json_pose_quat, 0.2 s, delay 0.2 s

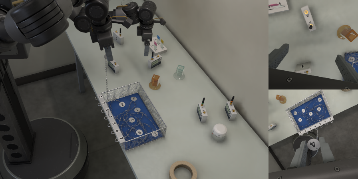R 441 -262 1235, 15 5 -99, 11 -99 -3, 29. L 628 124 945, 0 0 -100, 0 -100 0, 110. Base. Camera 435 -1095 1956, 8 67 -74, 100 -9 3
{"right": {"position": [0.441, -0.262, 1.235], "rotation": [0.021, -0.995, -0.056, -0.075], "gripper": 0.029}, "left": {"position": [0.628, 0.124, 0.945], "rotation": [0.000, 1.000, 0.000, 0.000], "gripper": 0.110}, "base": [0.000, 0.000, 0.000]}

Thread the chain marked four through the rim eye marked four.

{"right": {"position": [0.430, -0.260, 1.228], "rotation": [0.021, -0.995, -0.056, -0.074], "gripper": 0.024}}
